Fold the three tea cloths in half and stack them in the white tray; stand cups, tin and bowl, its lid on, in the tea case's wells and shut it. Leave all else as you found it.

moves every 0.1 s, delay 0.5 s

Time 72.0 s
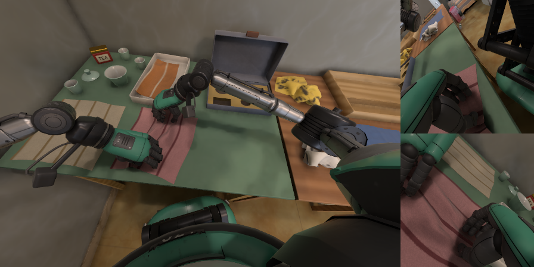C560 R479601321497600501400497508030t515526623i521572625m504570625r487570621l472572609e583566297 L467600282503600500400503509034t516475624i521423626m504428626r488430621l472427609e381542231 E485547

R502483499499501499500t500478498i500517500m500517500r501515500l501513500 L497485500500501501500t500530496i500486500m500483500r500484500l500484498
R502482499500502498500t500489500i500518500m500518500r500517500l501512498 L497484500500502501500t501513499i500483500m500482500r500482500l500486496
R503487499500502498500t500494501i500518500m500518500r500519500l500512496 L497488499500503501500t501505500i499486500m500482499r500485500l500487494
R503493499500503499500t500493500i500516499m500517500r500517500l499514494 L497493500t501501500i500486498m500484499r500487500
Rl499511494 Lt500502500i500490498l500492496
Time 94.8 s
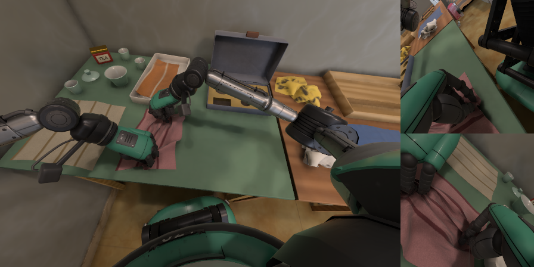C560 R476601321499600500400500505000t510555616i520540622m504567623r487554622l472556609e579567298 L468600283500600500400500509000t516456624i524444626m501449626r488453622l472451609e382543234 E485547

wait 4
R501499500
R502498500
R502498500
hold
R501499500m500497499
hold
hold
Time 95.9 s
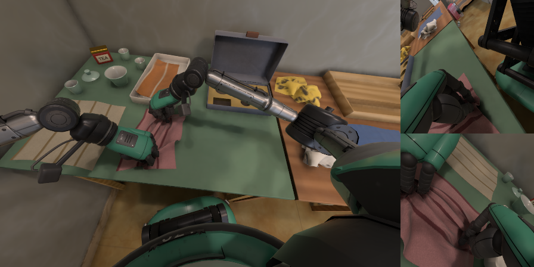C560 R477601321500600500400500505000t510557615i520540621m504567623r488553622l472555609e580567298 L468600283500600500400500509000t514455623i521443626m501449626r488453622l472451609e382543233 E485547

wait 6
R500496500 L500497500
R500492500 L501493500
R499488500500501500500 L501489499
R499486500 L501486499
R500484500 L501484499i499523489
R500484500500501500500 L501483500
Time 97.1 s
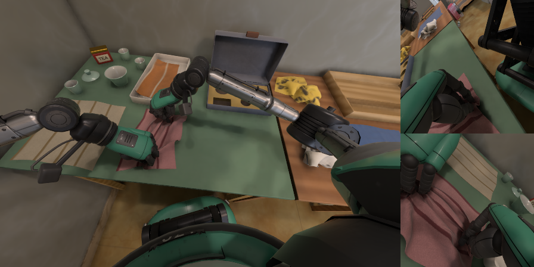C560 R477600321500600500400500505000t510557615i520539621m504566623r488553622l472555609e580566298 L468600283500600500400500509000t514455623i520443626m501449626r488453622l472451609e382543233 E485547

R500483500501501499500 L501483500
R500482500 L501482500m504513493
R501481501502500500500 L502481501
R501481502503500500500 L502481502499499500500
R502481503503501500500 L503481504
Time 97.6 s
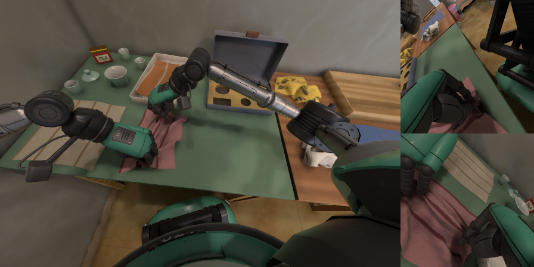C560 R477594321500600500400500506000t510557615i520539621m504566623r488553622l472555609e579564300 L468594283500600500400500509000t515455624i521443626m501449626r488453622l472451609e381541233 E485547

R502480504502501500500 L503480504500499500500e501491507
R502480505502500500500e500489506 L504480505
R503480505503500499500 L504480506500499500500
R504481507503500499500 L505481507
R504482507502501500500 L505481507
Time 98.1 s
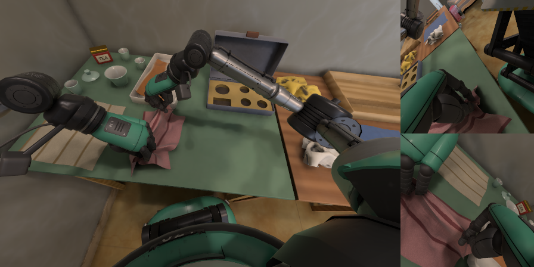C560 R477585322500600503400500507000t510557615i520539621m504566623r488553622l472555609e579561302 L469584284500600499400500508000t515455624i522443626m501450626r488453622l472451609e381539235 E485547

R504482508502500500500 L505482508
R504483508503500500500 L505483508500499500500
R504483509 L505484508
R505485508502501500500 L505484508
R505486508502501500500 L505486508
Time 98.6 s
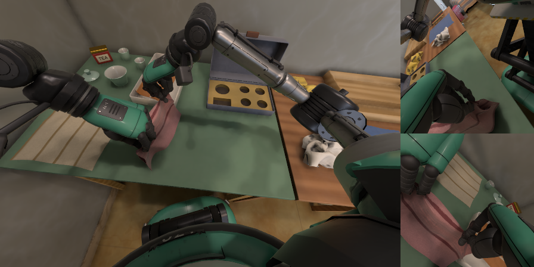C560 R479575325501600508400500508000t510557615i520539621m504566623r488553622l472555609e578556304 L471575286500600499400500507000t515455624i522443626m501450626r488453622l472451609e383535240 E485547

R504487507502500500500 L505487508500499500500
R504489507502500500500 L504489508
R503490506 L503490506
R502494504 L502495504
L501498501
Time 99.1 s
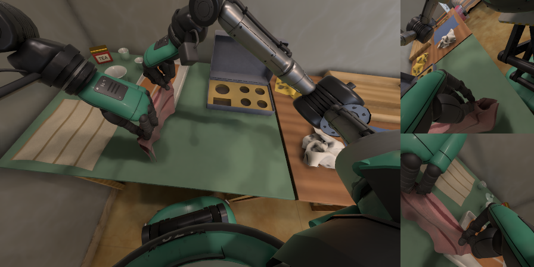C560 R481567330501599511400500509000t510557615i520539621m504566623r488553622l472555609e579552306 L473566290500600499400500506000t515455624i522443626m501450626r488453622l472451609e385533245 E485547

hold
hold
hold
hold
hold
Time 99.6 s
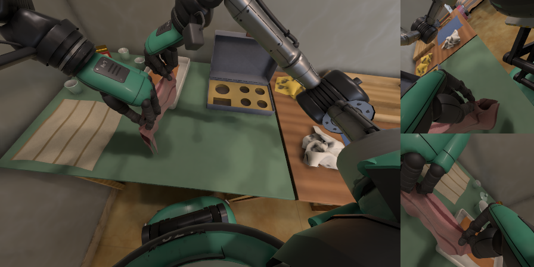C560 R482563333501599513400500509000t510557615i520539621m504566623r488553622l472555609e578551307 L475562294500600499400500505000t515455624i522443626m501450626r488453622l472451609e386532248 E485547

hold
hold
hold
hold
hold
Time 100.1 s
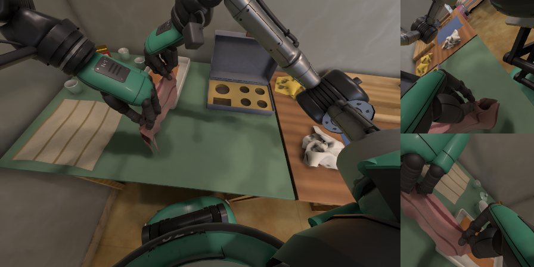C560 R482563333501599513400500509000t510557615i520539621m504566623r488553622l472555609e578551307 L475562293500600499400500505000t515455624i522443626m501450626r488453622l472451609e386532248 E485547

hold
hold
hold
hold
hold
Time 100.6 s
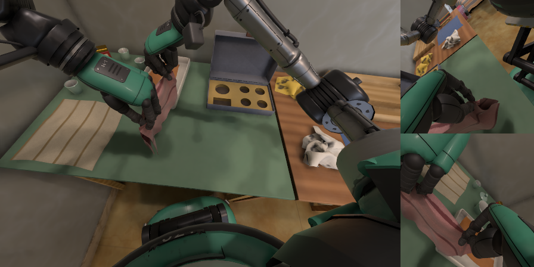C560 R482563333501599513400500509000t510557615i520539621m504566623r488553622l472555609e578551307 L475562293500600499400500505000t515455624i522443626m501450626r488453622l472451609e386532248 E485547

hold
hold
hold
hold
R502500507501500498500 L502500507501499500500
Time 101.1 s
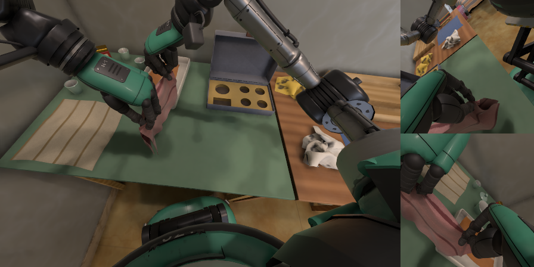C560 R482563333501599513400500509000t510557615i520539621m504566623r488553622l472555609e578551307 L475562293500600499400500505000t515455624i522443626m501450626r488453622l472451609e386532248 E485547

R504500515503501497500 L505500515501499499500
R506500522504502497500 L507500522501498499500
R507500525504502497500 L508500525501498499500e508498514
R508500527504502496500 L508500527502497498500
R508500529505502495500 L509500529503497498500
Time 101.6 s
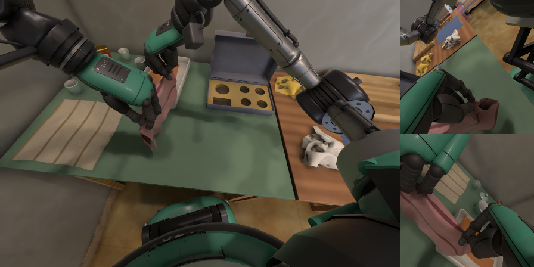C560 R482563333501599513400500509000t510557615i520539621m504566623r488553622l472555609e578550307 L475562294500600499400500505000t515455624i522443626m501450626r488453622l472451609e387532249 E485547

R509500532506503495500 L509501532502497498500
R509501534506503495500 L510501534502497498500
R510501535506503495500 L511501535503497498500
R510500536506503495500 L511500535503497498500
R510500536507503495500 L511500536503497498500e518498518
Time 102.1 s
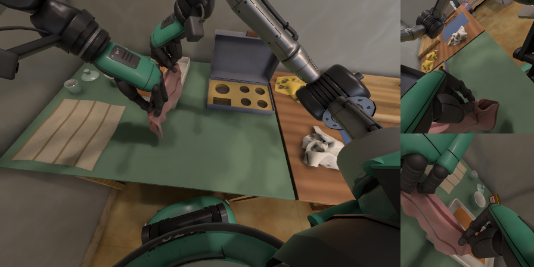C560 R486563346509597521401506512000t510557615i520539621m504566623r488553622l472555609e577547308 L479562307503600502400503501000t515455624i522443626m501450626r488453622l472451609e392532256 E485547

R509500536507503494500 L511500536503496498500e519497517
R509501535507502494500 L510500535503496498500e519498516
R509500535506502495500 L510500534503497498500e520500516
R509502533506503495500 L510501533503497498500e520500515
R509501532506503495500 L510500532502497498500
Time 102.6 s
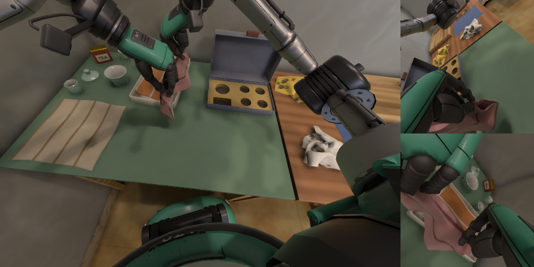C560 R491563363518594528402513518000t510557615i520539621m504566623r488553622l472555609e573544310 L484563323505600505400505497000t515455624i522443626m501450626r488453622l472451609e400533266 E485547

R508500529506502496500 L508500529502497499500
R508500526505502496500 L508500525502497499500
R506500523504502497500 L507500522502498499500
R505501519504502497500 L506499518502498499500
R503500512 L503499511
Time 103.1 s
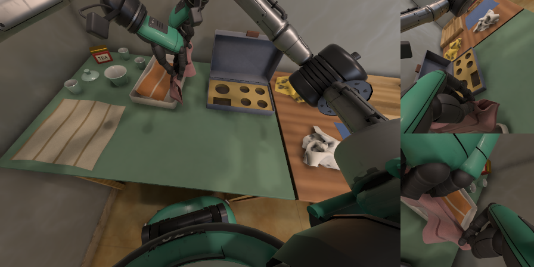C560 R495564380528589537405520524000t510557615i520539621m504566623r488553622l472555609e568540312 L489563341508599510401509491000t515455624i522443626m501450626r487452622l472451609e411532274 E485547

hold
hold
hold
hold
hold
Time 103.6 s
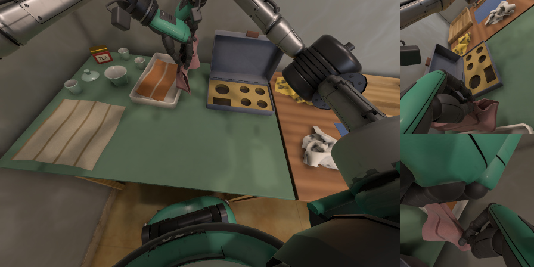C560 R499565393534584542407524529000t510558615i520539621m504566623r488553622l472555609e563538313 L493564352509599512401511488000t515455624i522443626m501449626r487452622l472451609e419532278 E485547

L500499499
hold
hold
hold
hold
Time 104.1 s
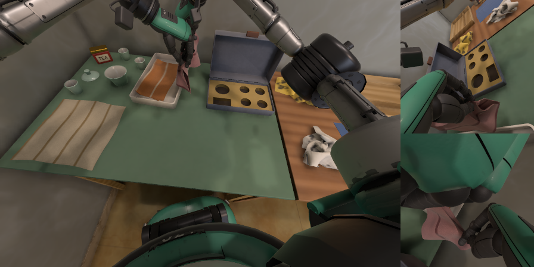C560 R499564393534584543407524529000t510558615i520539621m504566623r488553622l472555609e563538313 L493563353509599513401511488000t515455624i522443626m501449626r487452622l472451609e419532278 E485547

R502503499500500499500 L501502499500500499500
R503507499 L502505498
R503510499499500498500 L503508498500500498500
R502510500 L502509498500500498500
R502510500500500498500 L502511499500500498500
R502511500500500498500 L501511499500500498500
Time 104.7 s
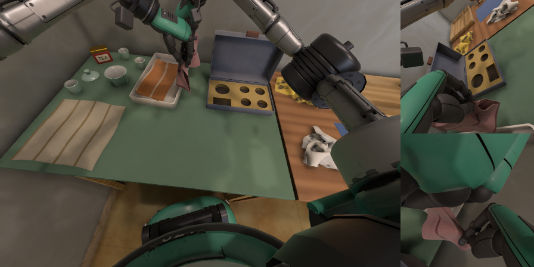C560 R499564393535583543407524529000t510558615i520539621m504566623r488553622l472555609e563538313 L493564353510599513401511488000t515455624i522443626m501449626r487452622l472451609e419532278 E485547

R502512500500500497500 L501512499
R501513500500500497500 L500512499500500498500
R500514500 L500514498500500497500
R499515500500500499500 L499515498499500497500e496508497
R498516500e498502500 L497516499499500496500e496508496
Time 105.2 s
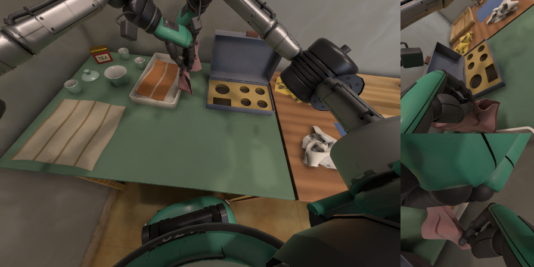C560 R500570393537582543408527528000t510558615i520539621m504566623r488553622l472555609e564540312 L494569353513598513402514488000t515455624i522443626m501449626r487452622l472451609e419536278 E485547

R497516500 L496516499499500496500e496510496
R496514501 L494515499500500495500
R494514500 L492513499500500495500
R491510501500500501500 L488510500500499495500
R487508501500500502500 L486508500499500496500
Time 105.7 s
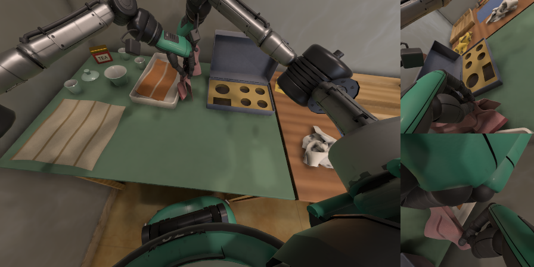C560 R500577393540581542409530528000t510558615i520539621m504566623r488553622l472555609e563542312 L494576353517598512402518488000t515455624i522443626m501449626r487452622l472451609e418540277 E485547

R484507502 L483507500499500496500
R483506502501500502500 L481506501499500496500
R482505502501500503500 L481507501500500496500
R484504501501501504500 L482505500500500497500
R484503501500500504500 L482505500500500497500
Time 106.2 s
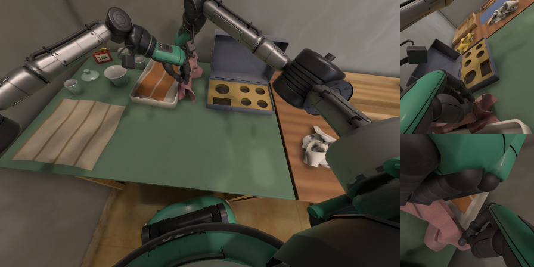C560 R496583393539582542408529528000t510558615i520539621m504566623r488553622l472555609e560544312 L490582353525596512404526488000t515455624i522443626m501449626r487452622l472451609e416546274 E485547

R484504501500500504500 L482503501499500497500
R483504502501500504500 L483503501499500497500
R484504502501500504500 L482503501500499498500
R485503502501500504500 L483503501500499498500
R484503501501500505500 L483503501500500498500
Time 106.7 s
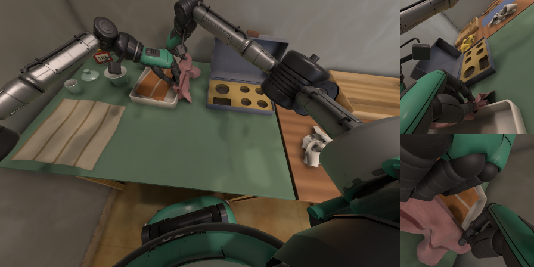C560 R488586394535584543407524528000t510558615i520539621m504566623r488553622l472555609e554545311 L481585354530595511406532488000t515455623i522442626m501449626r487452622l472451609e413549271 E485547

R485504501501500505500 L484504500499500498500
R485504501500500504500 L484504500500500498500e497499498
R486504502500500504500 L485504501500500498500e497498498
R486503501501500504500 L485504501
R488505501501500505500 L486505500500500499500
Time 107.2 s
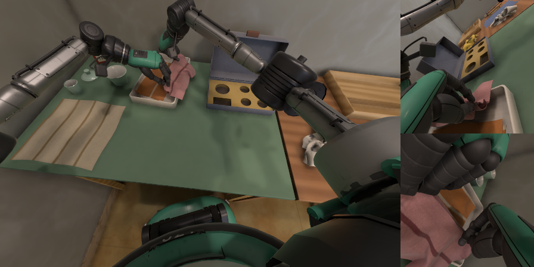C560 R479588395529585543406517529000t510558615i520539621m504566623r488553622l472555609e548545311 L473587355535593511407536487000t515455623i522442626m501449626r487452622l472451609e412551270 E485547

R488504501501500504500 L487504501499500499500
R489503502500500504500 L488503501
R489503501500500503500 L489503501
R490503501 L489503500
R491504501501500502500 L490504500
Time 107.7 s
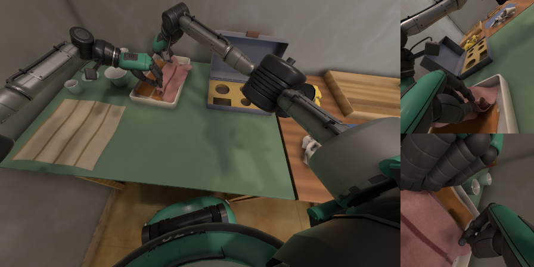C560 R472590395522587544405510529000t510558615i520539621m504566623r488553622l472555609e543546310 L465589355537592511408538488000t515455623i522442626m501449626r487452622l472451609e410551269 E485547

R491503501 L491503500
R493503501500500502500 L493503500
L496501500
hold
R501500500
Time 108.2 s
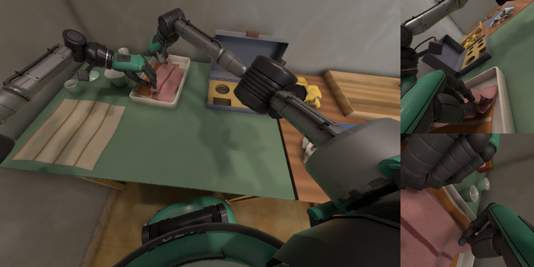C560 R466592396518588544404505528000t510558615i520538621m504566623r488553622l472555609e538546309 L460591356538592510409539487000t515455623i522442626m501449626r487452622l472451609e411551269 E485547

hold
hold
R499500501502501501500 L500499500501499501500
R498500502503502502500 L499499502501499502500
R496500504504502502500 L498499503501499503500
R496499505504502503500 L498499504501499504500
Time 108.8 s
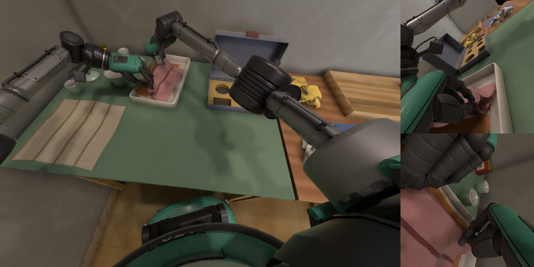C560 R464593396516588544404503528000t510558615i520538621m504566623r488553622l472555609e536546308 L458592356538592510409539487000t515455623i522442626m501449626r487452622l472451609e411551269 E485547

R494499505504502503500 L497499503501498505500
R495500505505502503500 L497499503501498505500
R494500505505502503500 L497499503501498504500
R494500504504502504500 L498498504502498504500
R494500503504502503500 L498498504501498504500
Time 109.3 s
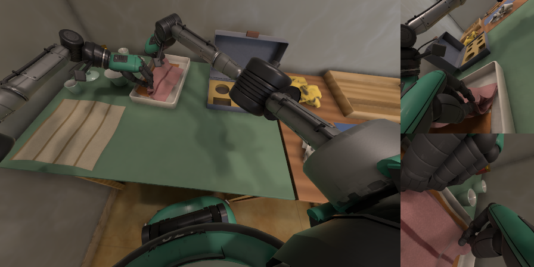C560 R462593397514587548405499530000t510558615i520538621m504566623r488553622l472555609e536547308 L457592357534593512408536487000t515455623i522442626m501449626r487452622l472451609e411550270 E485547

R496500502503502502500t505484510i501508504m500500503r500495500l500495500 L498499503501499503500
R497500501502501501500i501512505r500498500l500498500 L499500502
R500499501501500501500t505487508m500498502
Rm500495500
Rm500494499
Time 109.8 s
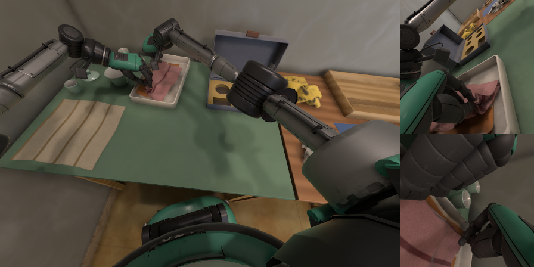C560 R460593400511584554406491534000t510558615i520538621m504566623r488553622l472555609e534548307 L455592359527595514406529484000t515455623i522442626m501450626r488453622l472451609e410549269 E485547

Rm500494499
Ri501505502m500495500
Rt504494502m500495500
R500498499t504487502i502511502m500497500r500507500l499507500 Lt505468481i497521490m504511494r500499500l500499501
R501496499499500500500t504482502i502517502m500504500r499514501l500514500 Lt502487493i498507496m502499498r499489501l497490502
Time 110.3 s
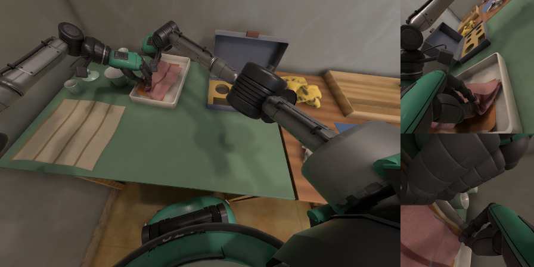C560 R459593401510583555407489534000t510549622i520546624m504562625r488551622l472552609e534548307 L455592360526595515405528484000t515455623i522442626m501450626r488453622l472451609e410549270 E485547

R501493498498499500500t503479501i502519502m500509500r500517500l499515500 L500499500500500501500t499516501i499488500m500480500r498474501l499475502
R501490497498499500500t501480500i500521499m500513499r500518500l499516500 L500499500499502504500t497530501i497481500m498476500r499470501l500473500
R501489496498499500500t501481499i499517499m500514499l500514500 L501499500499503507500t498535501i498479499m500478499r501481499l502480499
R502488496497499500500t501487500i499514499m500513500r500511500l501512500 L501498500499504509500t499522501i498486500m501486499r502490499
R502487496496498501500r500507500l502509500 L500497500499504510500t500508500i498495500m501494499r501496499l501494499
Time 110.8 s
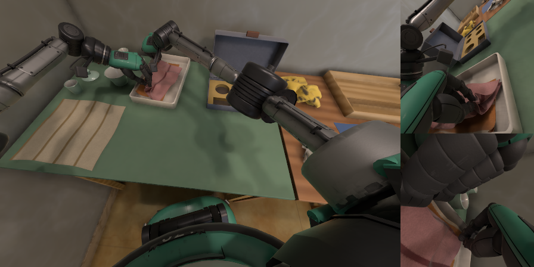C560 R459592400510583555406489534002t513539624i522554627m504558626r488557622l472559609e535548307 L455592360526595515405528484000t518455623i526442626m506447627r487451622l471448610e410549270 E485547

R502487496497498501500t501498501i499503500 L500497500498505512500
R502487496497498501500i499501500m500502500 L500497499497505513500t500499500i500501500
R503486496497498501500 L501496499497506514500t500499500
R503485495497498501500 L500496499497505514500
R503486495497499501500 L500494499497505514500
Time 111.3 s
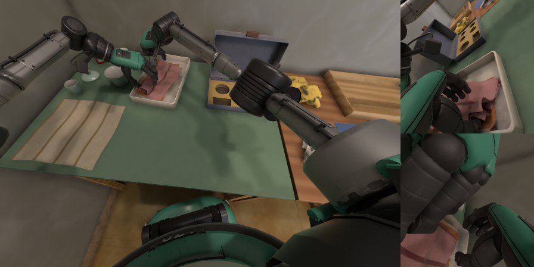C560 R460587399509586551406491532049t514514624i522579626m504578625r488578622l472580610e537547308 L454591360515598512402517489052t515487625i521420626m504421625r488422622l472421610e413545272 E485547

R503486495497499500500 L500492499496505514500
R503487496497499501500 L500490499496505513500
R503488495498498501500 L500490498497504513500
R503489496498498501500 L500488498498504512500
R502490496498499500500 L500486497498504511500
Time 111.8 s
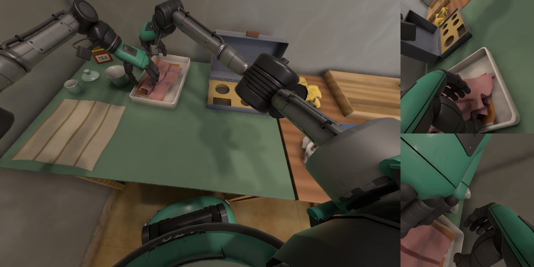C560 R461580396506588547405491530050t515514625i521579626m504579625r488579622l473582610e540545309 L453590359493600507400493498050t515486625i521421626m504420625r487420622l472418609e419539277 E485547

R502491496498499500500 L499484497499503509500
R502493497 L498486498499502507500
R501495499499500500500 L499491499500501504500
hold
hold
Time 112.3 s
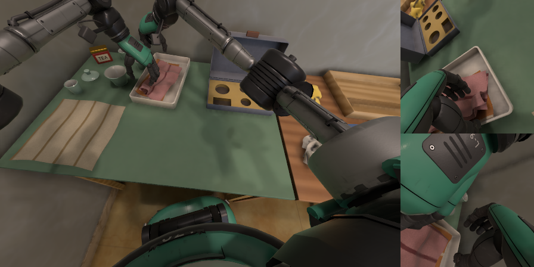C560 R462575394504590544404491528050t515514625i521579626m504580625r488579622l473582610e542544310 L453584358472596503404472506050t515486625i521421626m504420625r487420622l472418609e426532281 E485547

hold
L500501498500500502500t500502500i500498500m500498500r500498500l501499500
L501503497500501505500t500505500i500495500m500495500r500495500l501495500
L501507496500501508500l501497500e500497500
L501509496501500508500l500497500
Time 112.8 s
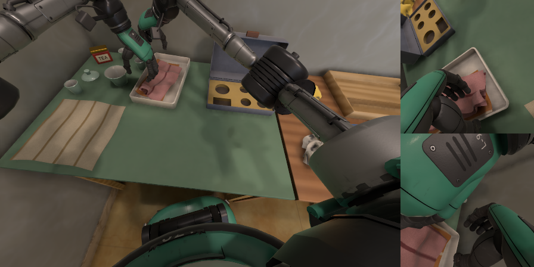C560 R463573394504591542404492528050t515514625i521579626m504580625r488579622l473582610e542543310 L452581358466594503406466508050t515486625i521421626m504420625r487420622l472418609e427530281 E485547

L500513497501500507500
L500515499500500505500
L500517499
L500516500500500501500
L497511500
L495505500
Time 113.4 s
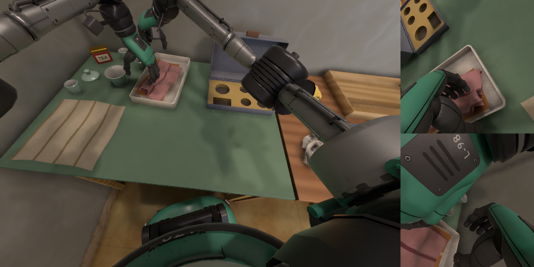C560 R462573394504591542404492528050t515514625i521579626m504580625r488579622l473582610e542543310 L452583356457590504410456508060t515491625i521416626m504416625r487416622l473413609e426530281 E485547

L492502499
L491501499
L489501499
L489500499
L489499499
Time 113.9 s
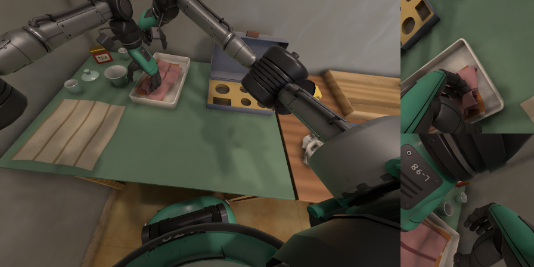C560 R462573394504591542404492528050t515514625i521579626m504580625r488579622l473582610e542543310 L451591356453588504412453508060t515491625i521416626m504416625r487415622l473413609e427533281 E485547

L489499499
L490499499
L490499498
L492499499
L493498499
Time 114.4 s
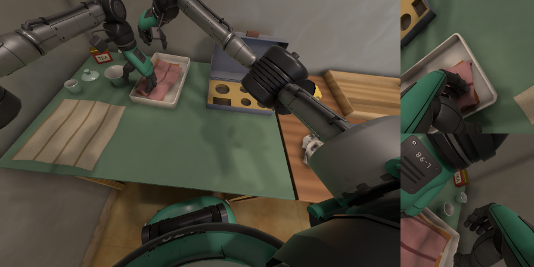C560 R462573394504591542404492528050t515514625i521579626m504580625r488579622l473582610e542543310 L446591356453588504412453508060t515491625i521416626m504416625r487415622l473413609e424533280 E485547

L496493499
L499486499
L502480500500500498500
L503478499500499496500
L503477497500499493500e493490498
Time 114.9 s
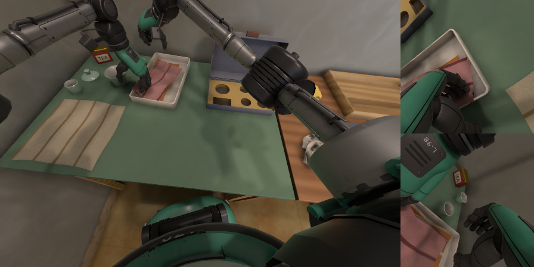C560 R462573394504591542404492528050t515514625i521579626m504580625r488579622l473582610e542543310 L441591356453588504412453508060t515491625i521416626m504415625r487415622l473413609e421533279 E485547

L504477495499499491500
L505479494499498490500
L506481493500498490500
L505485493500498491500
L505488493500499493500
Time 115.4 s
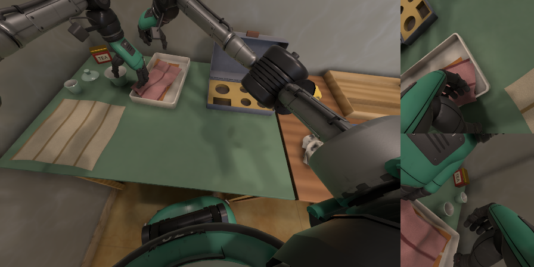C560 R462573394504591542404492528050t515514625i521579626m504580625r488579622l473582610e542543310 L441583355457590504410456508060t515491625i521416626m504415625r487415622l473413609e419530279 E485547

L503493495499500496500
hold
hold
hold
L500503503500500501500t500506500i500494500m500495500r500494500l500498500
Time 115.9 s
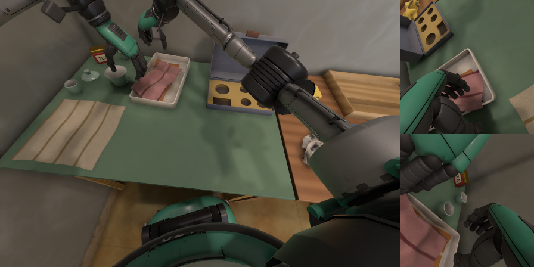C560 R462573394504591542404492528050t515514625i521579626m504580625r488579622l473582610e542543310 L444574352472596503404471505060t515491625i521416626m504415625r487415622l473413609e414528276 E485547

L500507506500501503500t500511500i500489500m500489500r500489500l500493498
L501511509500502504500t500514500i500486500m500486500r500486500l500490496
L501512510500502505500l500491496
L501513510500503505500
L500514509500503506500
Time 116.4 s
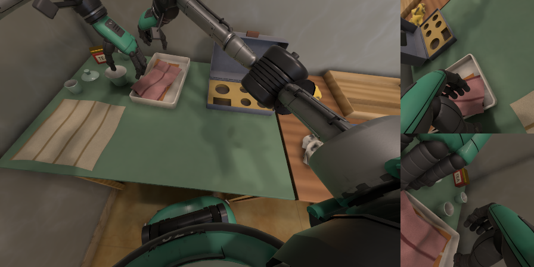C560 R462573394504591542404492528050t515514625i521579626m504580625r488579622l473582610e542543310 L445573352474596502404474506062t515492625i521415626m504415625r487414622l472412609e414528276 E485547

L501516506500503506500l499496498
L501517504500502506500
L501517502
L501517500
L500516500
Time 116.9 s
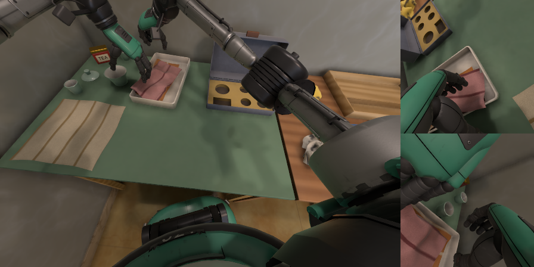C560 R462573394504591542404492528050t515514625i521579626m504580625r488579622l473582610e542543310 L445580356466594503407466510090t515506625i521401626m504401625r487401622l473404606e423529280 E485547

L500515500500501500500
L500513500
L501510499
L502506500
L504502500
